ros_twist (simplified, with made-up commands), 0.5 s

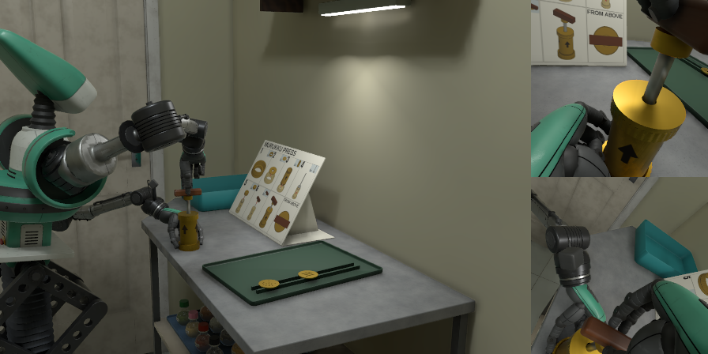R 422 -107 1034, 0 0 -100, 41 91 0, 20, tips 16 28 124, 23 62 125, 6 64 126, -10 39 58, -22 40 53. L 422 -103 866, -15 -72 -68, -98 20 -1, 39, tips 13 -10 124, 15 -83 125, 6 -45 63, -10 -43 56, -22 -42 50. Base. Camera -329 -1587 1424, 56 80 -21, 82 -57 0

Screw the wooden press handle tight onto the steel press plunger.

right_twist: {linear: {x: -0.001, y: -0.001, z: 0.033}, angular: {x: -0.01, y: 0.00, z: 1.52}}
right_gripper: {position: 0.034}
right_thumb: {thumb_x: 0.000, thumb_y: -0.012, thumb_z: 0.000}
right_index: {index_x: 0.001, index_y: 0.017, index_z: 0.000}
right_middle: {middle_x: 0.000, middle_y: 0.012, middle_z: -0.002}
right_ring: {ring_x: 0.000, ring_y: 0.000, ring_z: 0.006}
right_little: {little_x: -0.001, little_y: 0.000, little_z: 0.006}
left_twist: {linear: {x: 0.000, y: 0.000, z: 0.000}, angular: {x: 0.00, y: 0.00, z: 0.00}}
left_gripper: {position: 0.024}
left_thumb: {thumb_x: 0.000, thumb_y: 0.000, thumb_z: 0.000}
left_index: {index_x: 0.000, index_y: 0.000, index_z: 0.000}
left_middle: {middle_x: 0.000, middle_y: 0.000, middle_z: 0.000}
left_ring: {ring_x: 0.000, ring_y: 0.000, ring_z: 0.000}
left_little: {little_x: 0.000, little_y: 0.000, little_z: 0.000}
cmd_vel: {linear: {x: 0.000, y: 0.000}, angular: {z: 0.000}}
